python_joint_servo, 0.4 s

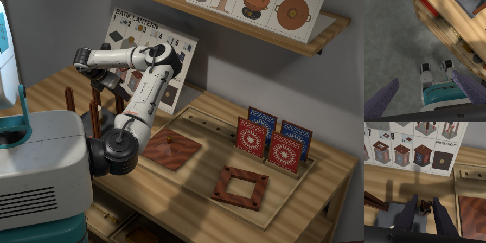R joints 110 36 -120 91 -108 82 -71, 593 -323 956, 34 -46 -82, -79 -61 0, 36. L joints 150 32 -100 106 -35 99 -107, 284 112 1211, 0 0 -100, 0 -100 0, 128. Torso joints 348. Base. Camera -885 -145 1991, 76 -21 -61, -25 -97 1
right.servo_j([1.923, 0.625, -2.095, 1.593, -1.882, 1.433, -1.240])
right.gripper.move(0.036)
left.servo_j([2.621, 0.563, -1.747, 1.845, -0.615, 1.727, -1.863])
left.gripper.move(0.128)
torso.move(0.348)
base.move(0.000, 0.000, 0.000)

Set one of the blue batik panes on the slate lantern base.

right.servo_j([1.968, 0.619, -2.066, 1.597, -1.838, 1.492, -1.248])
left.servo_j([2.620, 0.562, -1.747, 1.844, -0.615, 1.727, -1.863])
